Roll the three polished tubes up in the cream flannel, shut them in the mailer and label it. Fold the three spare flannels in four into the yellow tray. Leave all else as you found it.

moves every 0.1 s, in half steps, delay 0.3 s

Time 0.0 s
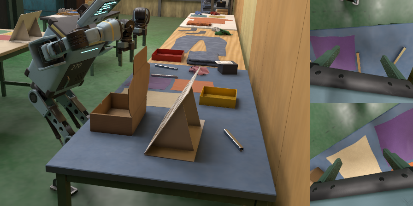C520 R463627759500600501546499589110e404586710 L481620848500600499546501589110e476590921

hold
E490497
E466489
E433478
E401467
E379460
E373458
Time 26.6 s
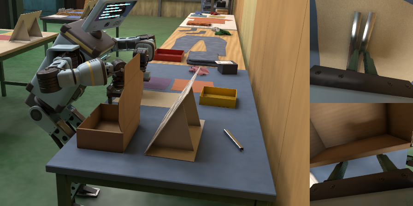C520 R464658644500600500402500518076e390615623 L485662727500600500598500482016e494604803

hold
hold
hold
L503502501
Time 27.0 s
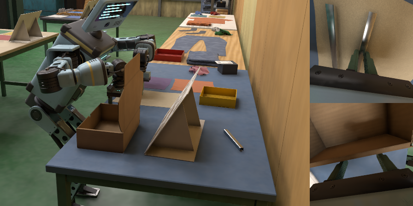C520 R464658644500600500402500518076e390615623 L485662727500600500598500481016e494604803

L503506501
L504510500
L504508500
L502504499
L500502500
hold
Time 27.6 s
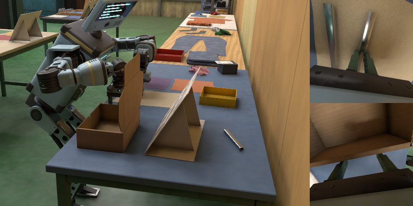C520 R464658644500600500402500518076e390615623 L486664727500600500598500481016e494605803

hold
L500500500500500500510
hold
hold
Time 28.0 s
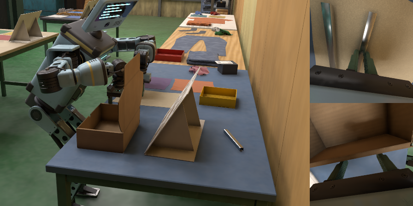C520 R464658644500600500402500518076e390615623 L486664727500600500598500481016e494605803

hold
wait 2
R496482505 L501480502
R492466510 L501460502500500500505
R489460513 L499456503
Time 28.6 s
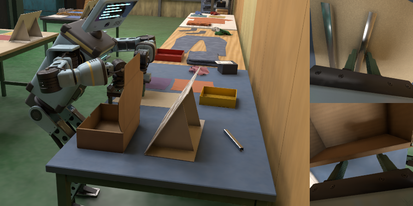C520 R464658644500600500402500518076e390615623 L486664727500600500598500481026e494605803

R492464514500502500497 L500462504500498500504
R494468518500510500500 L503468505500490500500
R496470521500520500496 L502470508500480500500
R496472524500524500500 L500472512500476500500e499478514
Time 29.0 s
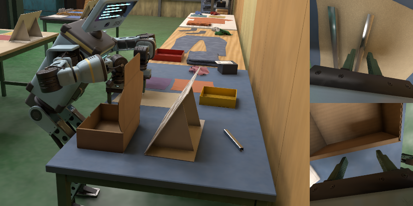C520 R462651646500600500402500519076e390614624 L486657727500600500598500482032e493601804

R497472525500524500500 L499472517500476500503e499472517
R498472527500526500500 L500472523500474500500e502480522
R498474532500526500496 L502472527500474500500e502480527
R499474533500524500500 L501474532500476500500e503480531
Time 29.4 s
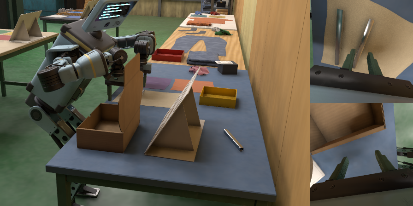C520 R461644651500600500406500533071e393612624 L487650729500600499600500496035e493596807

R500474535500524500497 L501474537502476499504
R501476539501524502500 L500476542503476501500
R500476542501524502500 L500476547500476500500
R501476544500524500500 L502478550500476500500
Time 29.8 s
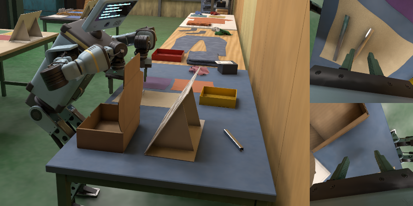C520 R461638658501600500414501551064e397610624 L487644736500600499599500516039e494592813

R503478547500524500496 L502478553500476500503
R504480549500526500500 L500480558500476500500
R503480552500526500497e536478509 L501482563501476502500
R506482555500524500500e538474512 L501484567501476502500e493482565
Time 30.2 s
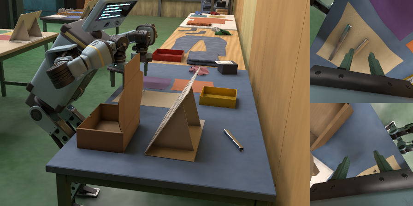C520 R461633668500600500425500566060e405607625 L487639746500600500594500534042e494589824

R507482557500524500500 L500484570500474500504e489484567
R506484560500524500500 L501486574500474500500
R507486561502524499495 L503488578500476500500
R509488565502526499500 L503490582502476499500
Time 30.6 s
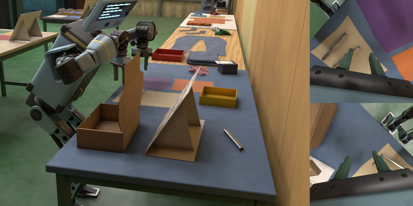C520 R462628679500600500439500579057e414602628 L487635760500600499586500551046e493586839

R510490566500526500500 L500492584503476501504
R510492571501524502500 L500494589501476502500e469502587
R510494566500522500500e547466535 L503496585500478500500
R506496541500514500500e527478521 L501498551500486500500
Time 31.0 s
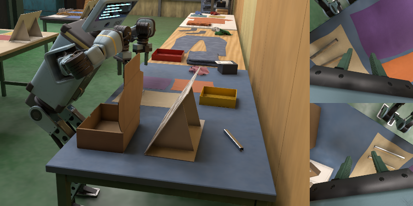C520 R463625692501600500453500588052e423598632 L487632776501600499576500565046e491587852

R503498512502506499497 L500498516
R501500497502500499497
L501500497
hold
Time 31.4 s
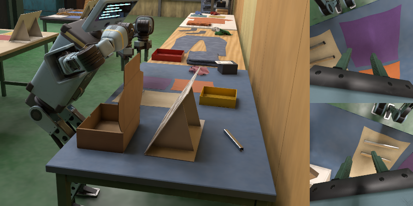C520 R465624705500600499467501594052e433592639 L487631793500600499565501576050e484588869

hold
hold
hold
hold
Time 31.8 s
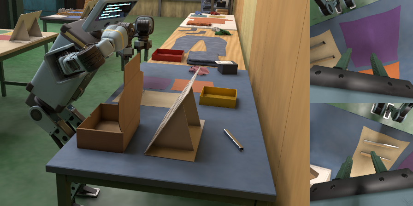C520 R465624705500600500467500594049e433592638 L487631793500600499565500576050e484588869

B500499500
B500498500
B500496500
B500495500
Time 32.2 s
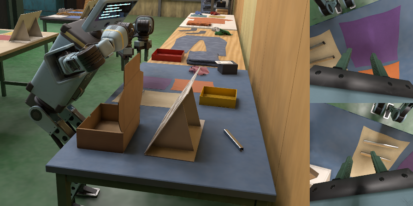C520 R465624705500600500467500594049e433592638 L487631792500600500565500576050e484588869

B499494500
B499493500
B500491500
B500490500
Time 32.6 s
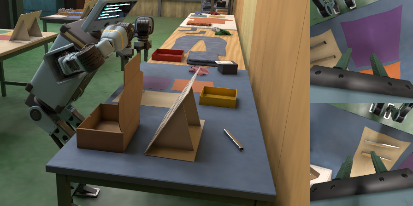C520 R465624703500600500467500594049e432592636 L487631790500600500565500576050e484588866

R502502499 B499489500
B499488500
B499487500
B499485500
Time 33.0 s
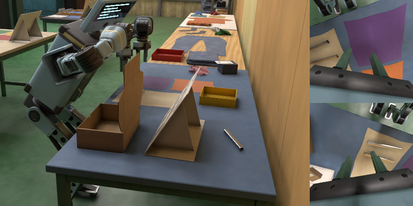C520 R464624698500600500467500594049e431592632 L486631786500600500565500576050e483588862

B499484500
B499483500
B499482500
B499481500
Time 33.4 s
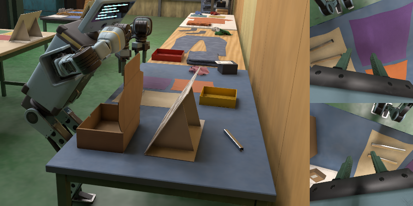C520 R462624692500600500467500594049e429592626 L484631780500600500565500576050e481588856

B499480500
B499479500
B499478500
B499477500
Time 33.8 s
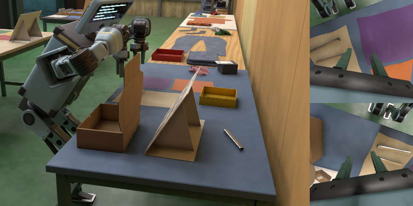C520 R460624684500600500467500594049e427592618 L482631772500600500565500576050e479588848

B499476500
B498474500
B498474500
B499473500
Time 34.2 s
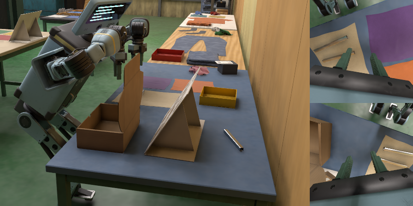C520 R458624676500600500467500594049e425592610 L480631763500600500565500576050e477588841

B499472500
B498471501
B498470500
B498469500
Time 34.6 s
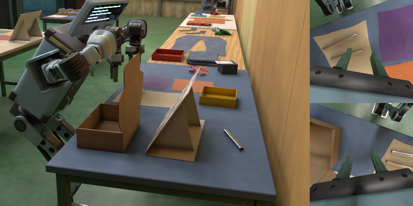C520 R455624664500600500467500594049e423592599 L477631752500600499565500576050e474588829

B498468500
B498468500
B498467500
B498467500
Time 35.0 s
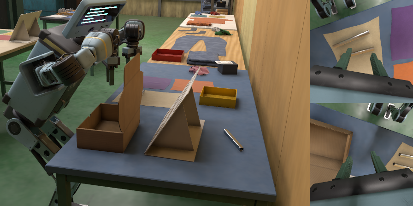C520 R451624649500600500467500594049e418592583 L473631737500600500565500576050e470588813

B498466500
B498465500
B498464500
B498464500
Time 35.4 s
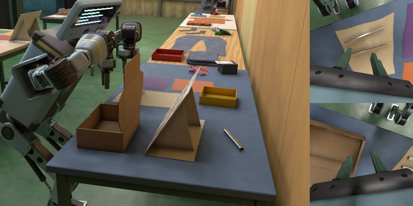C520 R447624635500600500467500594049e415592568 L469631723500600500565500576050e466588799

B498463500
B498463500
B498462500
B498462501
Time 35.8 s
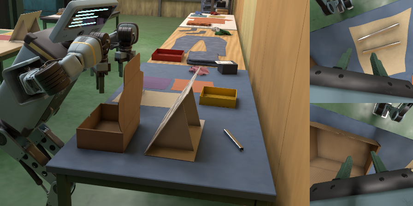C520 R443624619500600500467500594049e411592553 L465631707500600500565500576050e462588783

B498461501
B498461500
B498461500
B498461500
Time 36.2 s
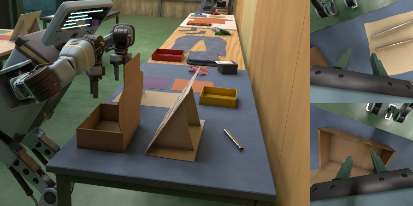C520 R439624603500600500467500594049e407592536 L461631690500600500565500576050e458588767

B498460500
B498459500
B497460500
B497460500
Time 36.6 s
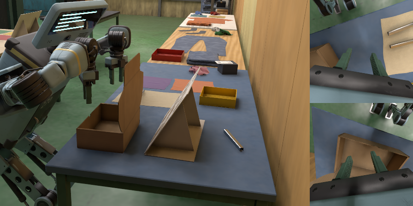C520 R435624586500600500467500594049e402592519 L457631673500600499565500576050e454588749

B498459500
B498459500
B498460500
B498460500
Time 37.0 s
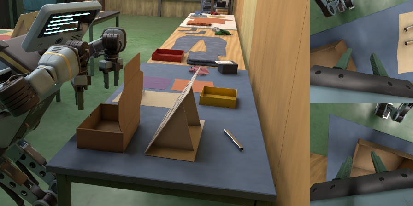C520 R430624568500600500467500594049e398592502 L452631656500600499565500576050e449588732

B497459500
B497459500
B498459500
B498460500
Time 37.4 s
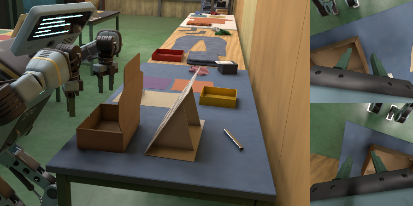C520 R426624551500600500467500594049e393592484 L448631638500600499565500576050e445588714

B498460500
B498460500
B498460500
B498461500
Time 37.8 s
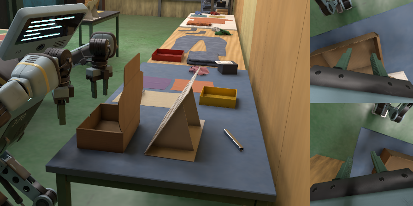C520 R422624533500600500467500594049e389592466 L443631621500600500565500576050e440588697

B498461501
B497462501
B497462500
B498462500
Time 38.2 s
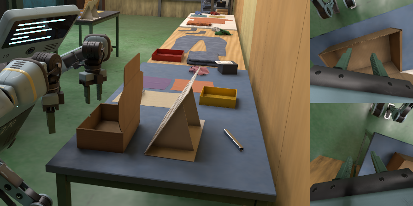C520 R417624516500600500466500594049e385592449 L439631604500600500565500576050e436588680

B498463500
B498463500
B498464500
B498464500
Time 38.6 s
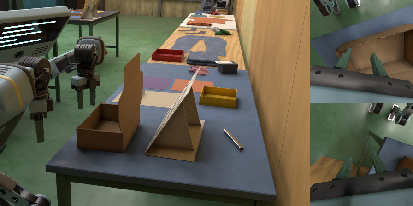C520 R413624500500600500466500594049e381592433 L435631587500600500565500576050e432588663

B498465500
B498466500
B498467500
B498467500
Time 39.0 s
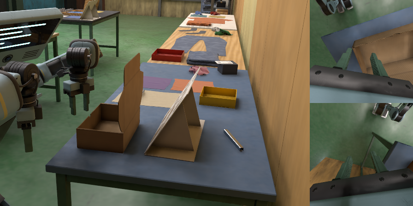C520 R409624484500600500466500594049e377592418 L431631572500600500565500576050e428588648

B498468500
B498468500
B499469500
B499470500
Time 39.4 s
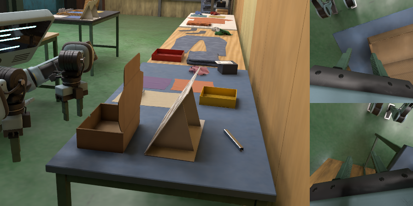C520 R406624470500600500466500594049e373592403 L427631558500600500565500576050e424588634

B498471500
B498472500
B498473500
B499474500
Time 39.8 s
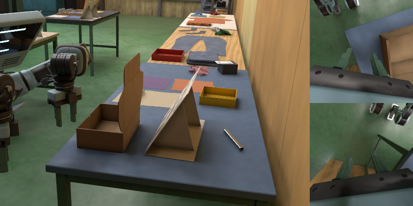C520 R403624457500600500466500594049e370592390 L424631544500600500565500576050e421588621

B499475500
B499476500
B499477500
B499478500
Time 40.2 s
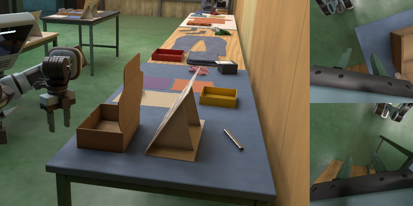C520 R400624445500600500466500594049e367592379 L421631533500600500565500576050e418588609

B498479500
B498480500
B499481501
B499482501
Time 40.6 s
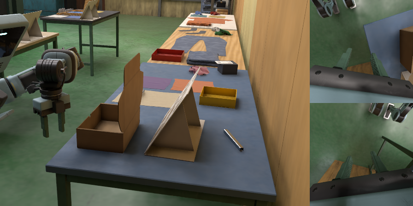C520 R397624436500600500466500594049e365592369 L419631523500600500565500576050e416588600

B499483500
B499484499
B499486500
B500487500
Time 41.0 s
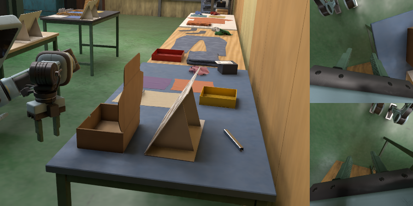C520 R395624428500600500466500594049e363592362 L417631516500600500565500576050e413588592

B500488500
B499489500
B499490500
B500491500
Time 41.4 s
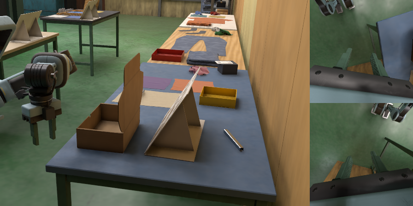C520 R394624422500600500466500594049e361592356 L415631510500600500565500576050e412588586

B500493500
B499494500
B499495500
B500497500
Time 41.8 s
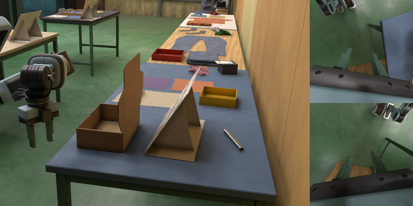C520 R393624418500600500466500594049e360592352 L414631506500600500565500576050e411588582

B500498500
hold
B500499501
B501498503
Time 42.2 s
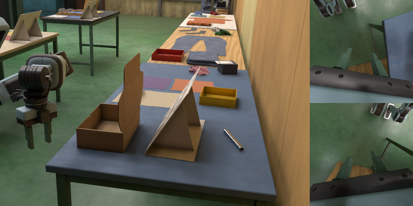C520 R392624417500600500466500594049e360592350 L414631505500600500565500576050e411588581

B502495506
B503493510
B503491513
B503488515
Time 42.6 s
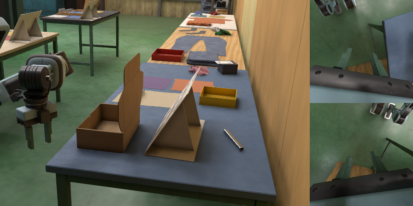C520 R393624417500600500465500594049e361592350 L414631505500600499564500577050e410588580

B504486518
L499500498 B505484521
B506483524
B507481526
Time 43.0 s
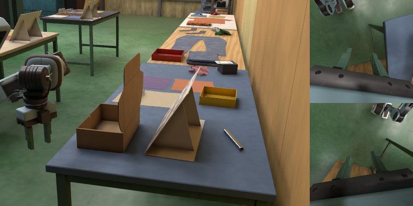C520 R397624415500600500461500592049e368592347 L413631504500600499561500580050e406588580

B508479529
B508477531
B509475534
B509473536
